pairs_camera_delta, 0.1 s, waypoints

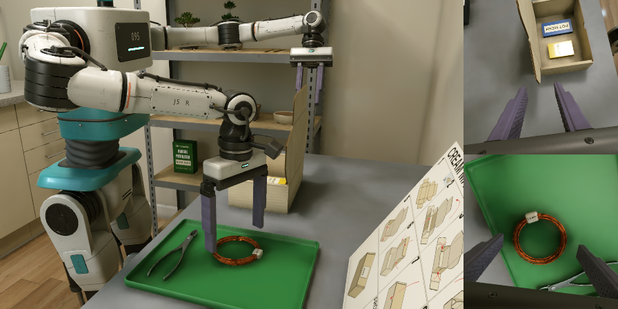R 8 159 789, 0 95 32, -72 22 -66, 124. L 234 -166 1195, -12 98 -16, -95 -6 31, 45. Base. Camera 454, -1 -95 -32

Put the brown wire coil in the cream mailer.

R: position x=-1 y=+19 z=+6 rotation rx=+0.0 ry=+0.0 rz=-0.1 | L: position x=+0 y=+0 z=+0 rotation rx=-0.1 ry=-0.1 rz=+0.0
